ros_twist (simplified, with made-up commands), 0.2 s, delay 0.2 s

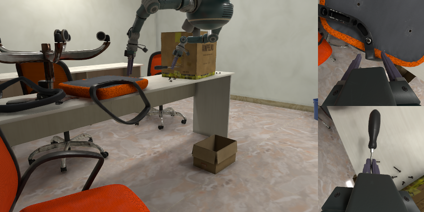R 383 -52 866, 17 38 -91, 91 -41 0, 5. L 238 460 886, 11 11 -99, 69 -72 0, 60. Camera -1031 1351 1075, 72 -64 -25, -67 -74 -1

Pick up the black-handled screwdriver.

right_twist: {linear: {x: 0.000, y: 0.000, z: 0.000}, angular: {x: 0.00, y: 0.00, z: 0.00}}
right_gripper: {position: 0.000}
left_twist: {linear: {x: 0.004, y: 0.011, z: -0.048}, angular: {x: 0.00, y: 0.00, z: 0.00}}
left_gripper: {position: 0.060}
